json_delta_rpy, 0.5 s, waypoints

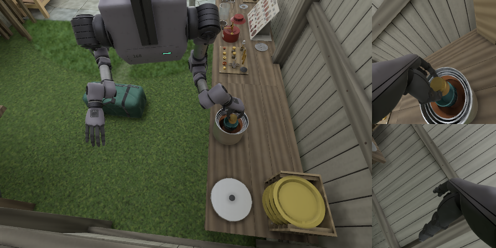R 284 -303 1094, 52 -19 -83, 84 26 47, 96, tips 15 -12 123, 26 106 124, 5 106 125, -16 106 122, -40 102 103. L 217 378 1035, 0 2 -100, 1 -100 -2, 20, tips 14 -22 124, 22 -69 126, 5 -45 63, -12 -42 56, -28 -40 51. Base. Camera 720 67 1867, -51 5 -86, 12 99 -2

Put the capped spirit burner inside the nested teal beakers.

{"right": {"position": {"x": 0.7, "y": 0.1, "z": 0.3}, "rotation": {"roll": 0.1, "pitch": -0.1, "yaw": 0.0}, "thumb": {"thumb_x": -0.1, "thumb_y": 0.2, "thumb_z": 0.1}, "index": {"index_x": 0.0, "index_y": -0.1, "index_z": 0.0}, "middle": {"middle_x": 0.0, "middle_y": -0.1, "middle_z": 0.0}, "ring": {"ring_x": 0.0, "ring_y": -0.1, "ring_z": 0.0}, "little": {"little_x": 0.0, "little_y": -0.1, "little_z": 0.0}}, "left": {"position": {"x": 1.4, "y": -0.3, "z": 0.3}, "rotation": {"roll": 0.1, "pitch": 0.0, "yaw": 0.0}, "grip": 0.06, "thumb": {"thumb_x": 1.2, "thumb_y": -11.3, "thumb_z": -2.0}, "index": {"index_x": -0.9, "index_y": 10.3, "index_z": -3.3}, "middle": {"middle_x": 0.0, "middle_y": 0.0, "middle_z": -0.1}, "ring": {"ring_x": 0.1, "ring_y": 0.0, "ring_z": -0.1}, "little": {"little_x": 0.2, "little_y": -0.1, "little_z": -0.1}}, "base": {"forward": -8.9, "left": 1.3, "turn_left": 2.2}}
